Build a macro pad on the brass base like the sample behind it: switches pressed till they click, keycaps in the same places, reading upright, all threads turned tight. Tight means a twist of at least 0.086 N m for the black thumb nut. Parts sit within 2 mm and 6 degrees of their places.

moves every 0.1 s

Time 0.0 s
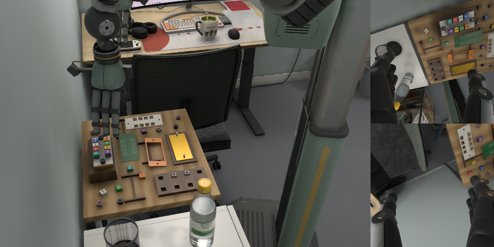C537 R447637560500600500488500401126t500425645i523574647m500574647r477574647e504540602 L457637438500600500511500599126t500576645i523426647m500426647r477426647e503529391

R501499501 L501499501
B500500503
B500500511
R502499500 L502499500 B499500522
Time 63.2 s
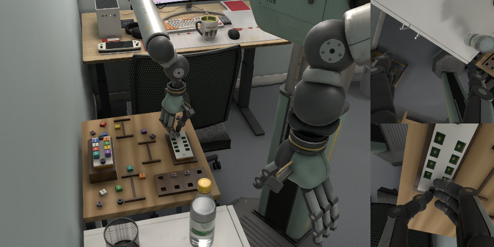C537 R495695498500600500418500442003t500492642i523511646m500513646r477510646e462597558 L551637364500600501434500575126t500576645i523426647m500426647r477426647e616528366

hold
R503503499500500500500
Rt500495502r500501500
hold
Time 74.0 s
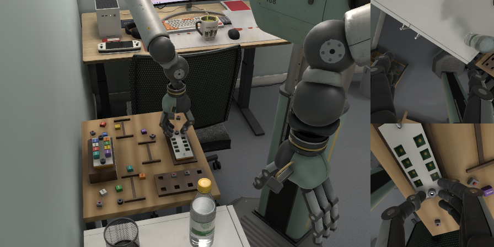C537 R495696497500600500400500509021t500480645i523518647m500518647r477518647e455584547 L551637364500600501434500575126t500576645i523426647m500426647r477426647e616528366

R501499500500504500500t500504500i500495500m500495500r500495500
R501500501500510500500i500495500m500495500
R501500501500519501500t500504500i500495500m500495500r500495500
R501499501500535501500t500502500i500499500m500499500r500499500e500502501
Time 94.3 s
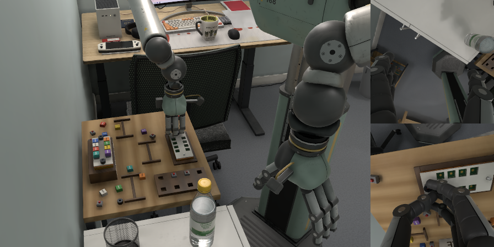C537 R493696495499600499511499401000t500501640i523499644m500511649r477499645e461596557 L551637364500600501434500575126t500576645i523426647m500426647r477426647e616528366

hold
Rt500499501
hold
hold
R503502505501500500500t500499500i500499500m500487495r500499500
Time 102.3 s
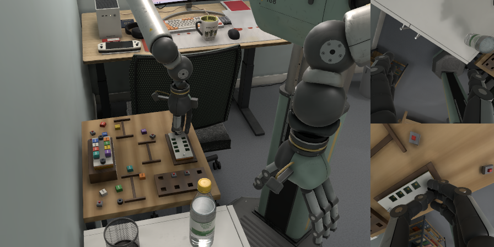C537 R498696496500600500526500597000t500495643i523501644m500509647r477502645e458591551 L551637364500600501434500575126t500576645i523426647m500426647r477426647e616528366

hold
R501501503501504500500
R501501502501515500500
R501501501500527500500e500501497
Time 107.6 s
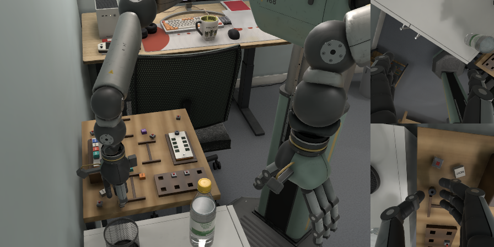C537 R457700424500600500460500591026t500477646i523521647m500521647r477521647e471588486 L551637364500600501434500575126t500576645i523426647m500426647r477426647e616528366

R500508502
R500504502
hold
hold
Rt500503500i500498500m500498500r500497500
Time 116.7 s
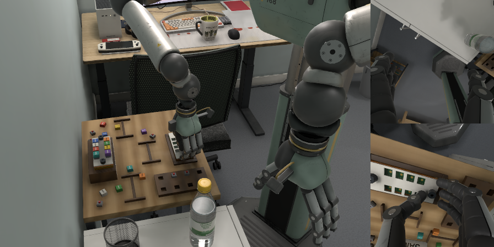C537 R502696470500600500564500423022t500480645i523517646m500520647r477517646e458593521 L551637364500600501434500575126t500576645i523426647m500426647r477426647e616528366

R501500501500444500500
R500500501500444500500m500499500
R499499501501444500500
R500499501500445500500e499488490
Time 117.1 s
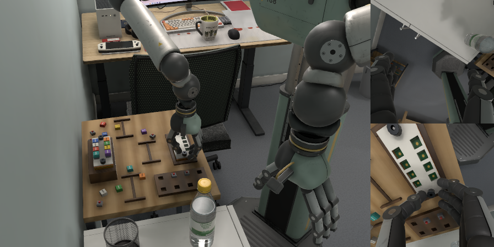C537 R502696470500600500600500497021t500480645i523518647m500519647r477518646e457589518 L551637364500600501434500575126t500576645i523426647m500426647r477426647e616528366

R500499501500444500500
R500499502500444500500
R500499502500443500500
R500500501500443500500e499486489
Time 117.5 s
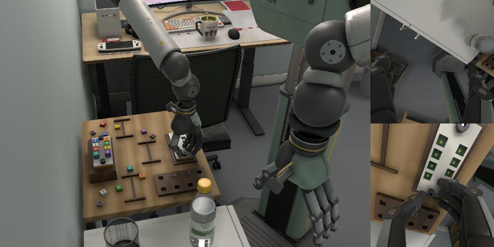C537 R502696471500600500569500572021t500480645i523518647m500519647r477518646e457584514 L551637364500600501434500575126t500576645i523426647m500426647r477426647e616528366

R500499501500444500500
R500499501500444500500
R500499501501444500500e500495495
R500499501501444500500e500499498
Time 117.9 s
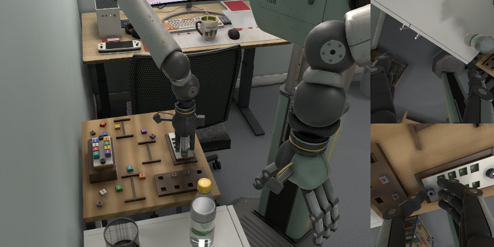C537 R502696471500600500491500600021t500480645i523518647m500519647r477518646e457579510 L551637364500600501434500575126t500576645i523426647m500426647r477426647e616528366

R500500501500444500500e500501501
R500500501500443500500e499500501
R500499501500444500500e500499499
R500499500500444500500e500500500
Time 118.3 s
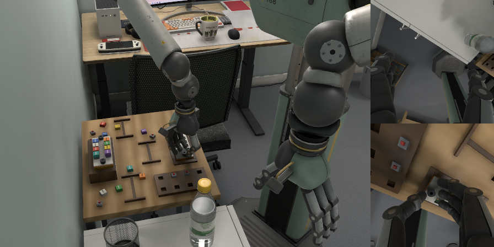C537 R502696471500600500420500560021t500480645i523518647m500519647r477518646e457579510 L551637364500600501434500575126t500576645i523426647m500426647r477426647e616528366

R500499500500445500500
R500501501500450500500
R500501501500460500500
R500501501500477500500
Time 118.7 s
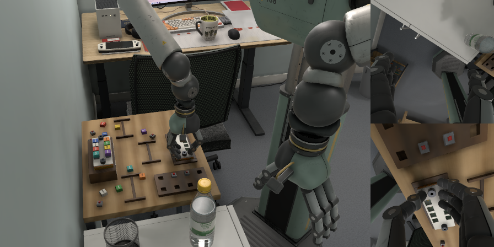C537 R502696470500600500400500492021t500480645i523518647m500519647r477518646e457577508 L551637364500600501434500575126t500576645i523426647m500426647r477426647e616528366

hold
R501499501500499500500
hold
Rt500503500i500498500m500497500r500499500
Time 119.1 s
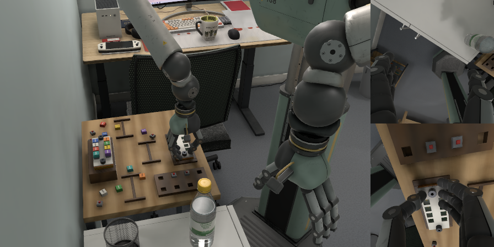C537 R502696470500600500401500485020t500480645i523518647m500518647r477518646e457577507 L551637364500600501434500575126t500576645i523426647m500426647r477426647e616528366

R500500501500502500500t500506500i500495500m500494500r500495500
R500500501500504500500
R500499501500510500500i500496500r500495500
R500499501500519500500t500505497i500498499m500497498r500499499
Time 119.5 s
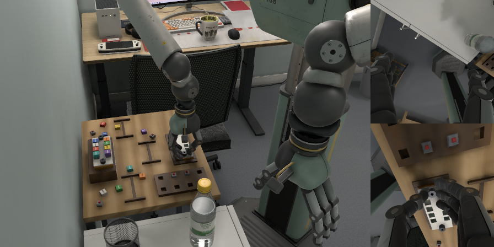C537 R502696470500600500400500496013t500484646i523513647m500514647r477513646e457577508 L551637364500600501434500575126t500576645i523426647m500426647r477426647e616528366

R500500501500534500500t500510495i500497498m500495497r500498498
R500500502500548500500t500511495i500497498r500498498
R500499502499555500500t500509496m500493498
R500499502499556501500t500513495i500496499m500491497r500497499
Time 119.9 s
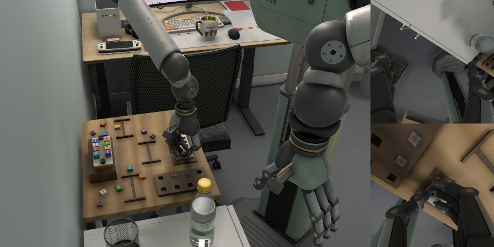C537 R502696470500600500422501562011t500487644i523510645m500515647r477511645e457582512 L551637364500600501434500575126t500576645i523426647m500426647r477426647e616528366

R500499502500556500500t500514494i500496499m500490497r500496499e501511508
R501500503500556500500t500515494i500496499m500489496r500496499
R501500503500556500500t500513494
R501500504500556500500t500511495m500488496r500499500
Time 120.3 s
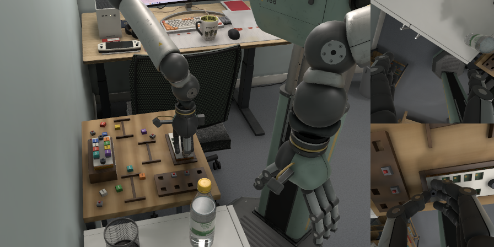C537 R502696470500600499494501600009t500489644i523506644m500515647r477507644e457587517 L551637364500600501434500575126t500576645i523426647m500426647r477426647e616528366

R501500504500556500500t500508497i500501501m500491497r500501501e502510506
R501501504501556500500t500507497i500502501r500502501e502509504
R502501504501557500500t500505498r500502501e502510505
R503501504500556500500t500505499i500502501m500493498r500502501
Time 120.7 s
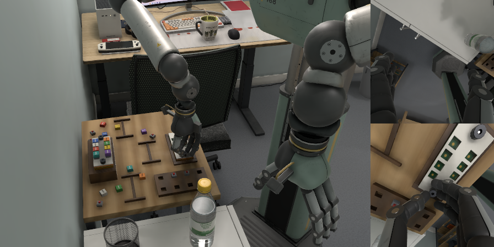C537 R502696470500600500571501570010t500487644i523508645m500514647r477509645e458591519 L551637364500600501434500575126t500576645i523426647m500426647r477426647e616528366

R503500504500556500500t500504499i500502501m500492498r500502501
R503500503500556500500m500493498
R503501502500556500500i500502500m500495498r500502500
R502501502500556499500t500505498i500502500m500496498e503508504
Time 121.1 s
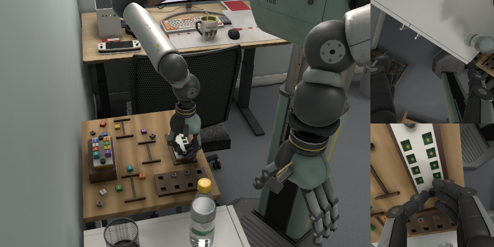C537 R502696470499600500600501494010t500486645i523509645m500513647r477511645e459596522 L551637364500600501434500575126t500576645i523426647m500426647r477426647e616528366

R502501502500556499500t500504499r500502501
R503501502500556500500e501501498
R503501502500556500500t500506498m500495498r500500501e500499497
R503500501500556500500i500499500r500499499
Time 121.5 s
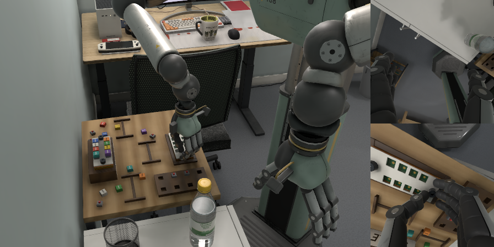C537 R502696470499600500562501422011t500486645i523511645m500514647r477512646e459597523 L551637364500600501434500575126t500576645i523426647m500426647r477426647e616528366

R502500501500556500500r500499499e500501499
R502501501499556500500e499498498
R502500501499556500500t500505498m500494498
R502500500499556500500e499498499
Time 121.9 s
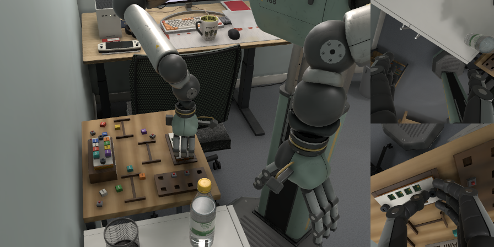C537 R502696470499600500484500401010t500487645i523510645m500514647r477511645e460598523 L551637364500600501434500575126t500576645i523426647m500426647r477426647e616528366

R502500500500549500500
R501500500500540500500
R501500500499524500500t500505498m500493498
hold
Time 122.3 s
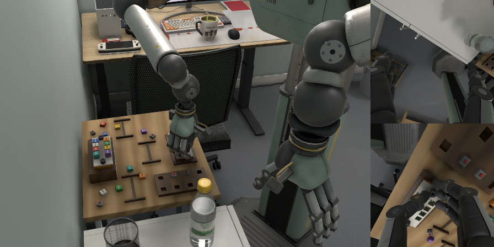C537 R502696470500600500439500421010t500487645i523510645m500515647r477511645e460598524 L551637364500600501434500575126t500576645i523426647m500426647r477426647e616528366

hold
hold
R501500500500498500500t500503499m500496499
R501500500500496500500t500499500m500499500e499497497
R501500500500490500500i500501500m500501500r500501500e499496496
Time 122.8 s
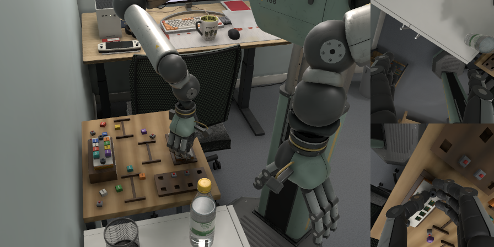C537 R502696470500600500441500419011t500486645i523510645m500515647r477511645e460598523 L551637364500600501434500575126t500576645i523426647m500426647r477426647e616528366

R501500500500481500500t500499500
R501499501500465500500t500499500i500502500m500501500r500502500
R501498501500451499500t500499500i500502500m500502500r500502500
R501498501500445499500t500496500i500504500m500504500r500504500e497489493
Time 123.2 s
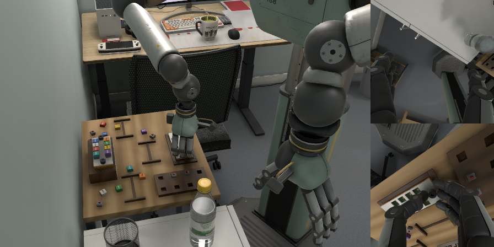C537 R502696470500600500486500401014t500484645i523511645m500516647r477513645e459596522 L551637364500600501434500575126t500576645i523426647m500426647r477426647e616528366

R500499501500444500500m500503499r500502500
R500499501500444500500
R501500501500444500500i500503501r500501501e498489492
R501499501500444500500i500503501m500499500r500502501
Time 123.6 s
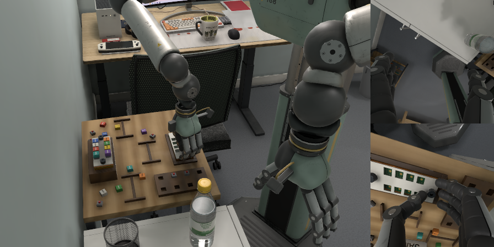C537 R502696470500600500565500424020t500481645i523514645m500519647r477515645e458591519 L551637364500600501434500575126t500576645i523426647m500426647r477426647e616528366

R501499502500444500500i500503501m500499500r500502501
R500500502500444500500
R500500501500444500500r500502500e498488491
R500499501500444500500i500501500
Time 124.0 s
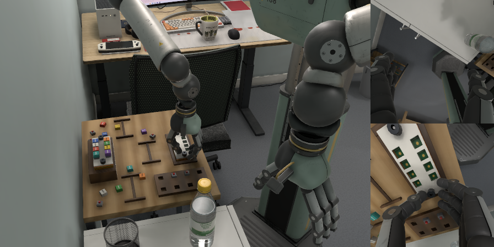C537 R502696470500600500600500498020t500481645i523517646m500518647r477517646e457587516 L551637364500600501434500575126t500576645i523426647m500426647r477426647e616528366

R500499501500444500500r500501500
R500499501501444500500e499488490
R500499501501443500500t500499500
R500499501500443500500e500486489
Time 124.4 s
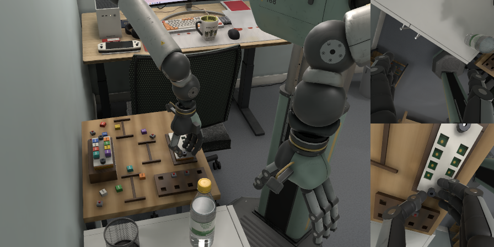C537 R502696470500600500568500573020t500481645i523518646m500518647r477518646e457582512 L551637364500600501434500575126t500576645i523426647m500426647r477426647e616528366

R500500502500443500500e500493495
R500499501500444500500e500498499
R500499502500444500500
R500499501500444500500e500501501
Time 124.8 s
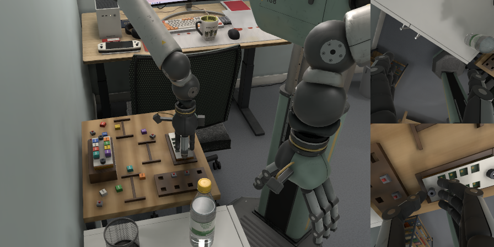C537 R502696470500600500491500600020t500480645i523518646m500518647r477518646e457579510 L551637364500600501434500575126t500576645i523426647m500426647r477426647e616528366

R500500501500444500500
R500500501501444500500e500503501
R500499500500443500500
R500500501500444500500e500500500
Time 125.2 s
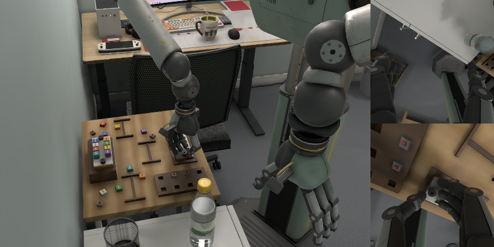C537 R502696470500600500420500559021t500480645i523518646m500518647r477518646e457579510 L551637364500600501434500575126t500576645i523426647m500426647r477426647e616528366

R500499501500445500500e500500500
R500500501501451500500
R500501500500460500500
R500501500500476500500
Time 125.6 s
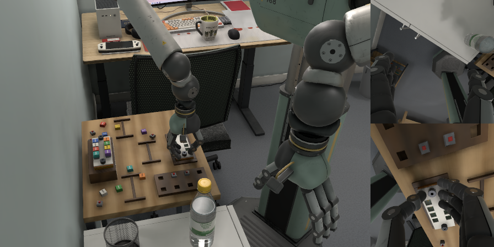C537 R502696470500600500400500491021t500480645i523518646m500518647r477518646e457578508 L551637364500600501434500575126t500576645i523426647m500426647r477426647e616528366

hold
hold
hold
R501499501500502500500t500504500i500497500m500497500r500497500
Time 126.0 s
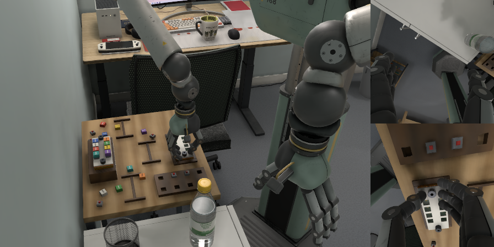C537 R502696470500600500401500484021t500480645i523518646m500518647r477518646e457578508 L551637364500600501434500575126t500576645i523426647m500426647r477426647e616528366

R501499501500504500500t500505500i500496500m500495500r500496500
R501500501500510500500t500505500i500496500r500496500
R500500502500519500500t500501500i500500501m500499500r500501500
R500500502499534500500t500507497i500497499m500496499r500497499
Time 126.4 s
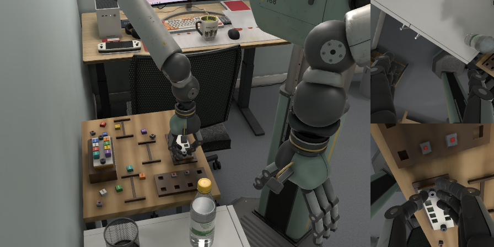C537 R502696470500600501400500500013t500484645i523514647m500515647r477515646e457579509 L551637364500600501434500575126t500576645i523426647m500426647r477426647e616528366

R500500502499548500500t500516493i500492497m500492497r500493497
R500500502500555500500t500521489i500489495m500488495r500489496
R500499502500556500500t500518491m500488495e500510509
R500500503500557501500t500515493i500495498m500486494
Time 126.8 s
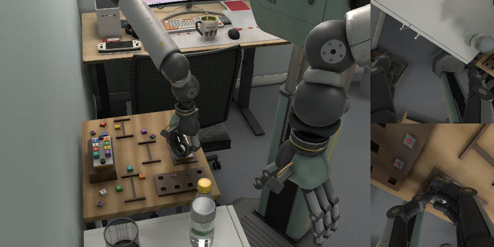C537 R502696470501600500428500570003t500494640i523505643m500514646r477506643e457584514 L551637364500600501434500575126t500576645i523426647m500426647r477426647e616528366

R500501503500556501500t500509496i500499500m500490496r500498500
R500501503500556500500t500508497i500500501m500490497r500500501
R501502504500556500500t500506497i500502501m500491497r500501501
R501502504500557500500t500505498i500502501m500492498r500502501e502510506
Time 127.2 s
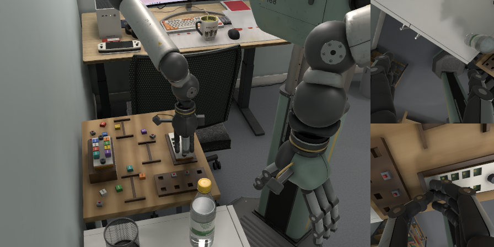C537 R502696470500600499504501600002t500494641i523505643m500513646r477505643e457589518 L551637364500600501434500575126t500576645i523426647m500426647r477426647e616528366

R502502504500557500500t500503499i500503501m500494498r500503501
R502502504501556500500t500502500i500503502
R502502504501556500500t500501500m500496498r500503501
R502503503500556500500t500501500i500502501m500497499r500503501
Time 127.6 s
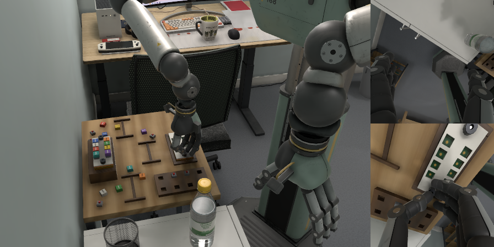C537 R502695470500600499577501563002t500492642i523508645m500512646r477508644e458593521 L551637364500600501434500575126t500576645i523426647m500426647r477426647e616528366

R502503503500557500500t500500501i500502500e503510505
R502503503500556499500r500502501
R501503503500556499500i500502501m500499500
R501503503500557499500t500501500i500500501m500498500e503506501
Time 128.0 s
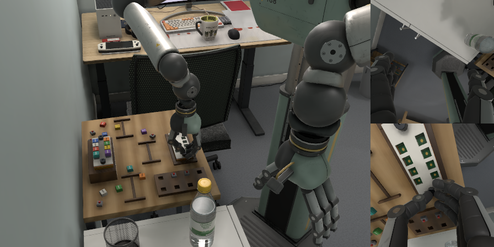C537 R502695470499600499599500484002t500492642i523510645m500511646r477510645e459597524 L551637364500600501434500575126t500576645i523426647m500426647r477426647e616528366

R502503503501556500500t500499501i500500501m500499500e500500496
R502503503501556500500t500499501m500498500
R502503502500556499500e501501499
R502503503499557499500t500498501m500499500e500498499
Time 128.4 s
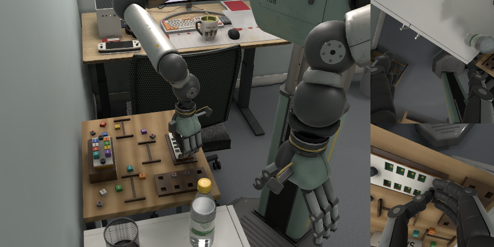C537 R502695470499600500554500416002t500492642i523510646m500511646r477510645e459597523 L551637364500600501434500575126t500576645i523426647m500426647r477426647e616528366

R502503503500556500500i500501500r500501501
R502503502500556500500t500497502e501502499
R502503502500555500500t500496502e499499499
R502503502500549500500m500499500r500501500
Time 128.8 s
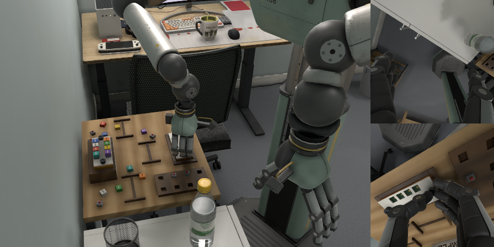C537 R501695470499600500474500404002t500492642i523510646m500511646r477511646e459597523 L551637364500600501434500575126t500576645i523426647m500426647r477426647e616528366

R503503502500540500500t500495502i500501500
R503503502499524500500
Rm500499500
R503503502500501499500t500497502
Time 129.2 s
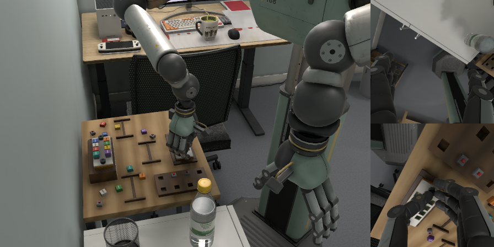C537 R501695470499600500439499421002t500492642i523511646m500512646r477512646e460599524 L551637364500600501434500575126t500576645i523426647m500426647r477426647e616528366

Rt500498502i500499500r500499500
Rm500498500
Rt500498501m500499500
R502503501500498500500t500499500i500501500m500499500
R502503501500495500500m500500499r500501500
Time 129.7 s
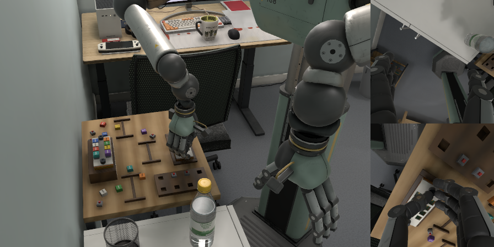C537 R501696470500600500439500421002t500493642i523511646m500512647r477511646e460599524 L551637364500600501434500575126t500576645i523426647m500426647r477426647e616528366

R502503501500489500500i500502500m500501500r500502500e499497497
R502502501500481499500t500498500i500502500
R502501501500465499500t500497501i500502500m500501500r500503500
R502500501500450500500t500495501i500504500m500503500r500504500
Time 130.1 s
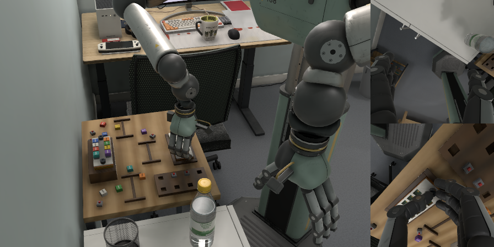C537 R502696470500600500465500406004t500492641i523513646m500514647r477513646e459597523 L551637364500600501434500575126t500576645i523426647m500426647r477426647e616528366

R502500502500444500500t500493501m500504499r500504500e497490492
R501500502500442500500t500492502i500503500m500504500
R500500501500442500500t500492502m500502500
R501500501500443500500e498490492
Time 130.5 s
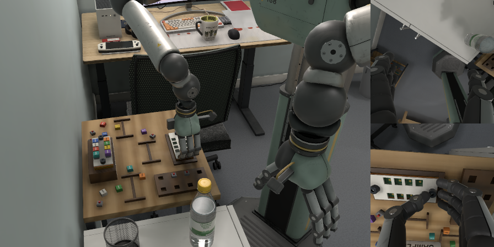C537 R502696470500600500547500412014t500486642i523516646m500518646r477517646e458593520 L551637364500600501434500575126t500576645i523426647m500426647r477426647e616528366

R501500501500443500500t500499500
R500499501500444500500t500502500
R500499501500444500500e498488492
R501499501500444500500
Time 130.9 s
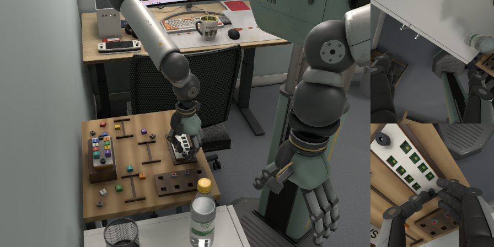C537 R502696470499600500597500476015t500485643i523516646m500518646r477517646e457588517 L551637364500600501434500575126t500576645i523426647m500426647r477426647e616528366

R501500501501443500500
R501500501501443500500t500502499e499489490
R500500501500443499500
R500500501500443499500
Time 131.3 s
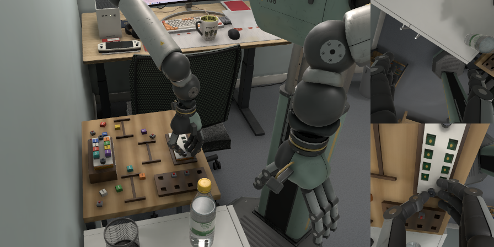C537 R502696470500600500582500557014t500486642i523516646m500518646r477517646e457584514 L551637364500600501434500575126t500576645i523426647m500426647r477426647e616528366

R500500502500444500500e500487489
R501499501500444500500
R501499501500444500500t500502500e500496497
R500500501500444500500
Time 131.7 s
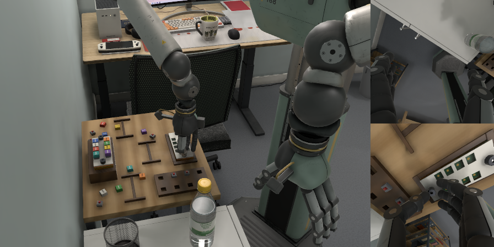C537 R502696470500600500512500599013t500487642i523516646m500518646r477517646e457579510 L551637364500600501434500575126t500576645i523426647m500426647r477426647e616528366

R499500502500443500500t500501500e500502502
R499500501501443500500
R500500502501444500500e500500499
R500500501500444500500e500502502
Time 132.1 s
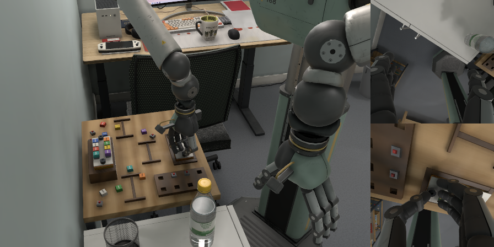C537 R502696470500600500434500575013t500488642i523516646m500518646r477517646e457579510 L551637364500600501434500575126t500576645i523426647m500426647r477426647e616528366

R500500501500444500500
R500500501500445500500t500499500e500501500
R500500501500450500500
R500501501500460500500
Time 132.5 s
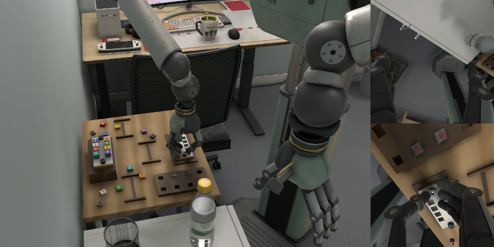C537 R502696470500600500400500505013t500487642i523516646m500518646r477517646e457579510 L551637364500600501434500575126t500576645i523426647m500426647r477426647e616528366

R500501500500476500500
hold
hold
hold
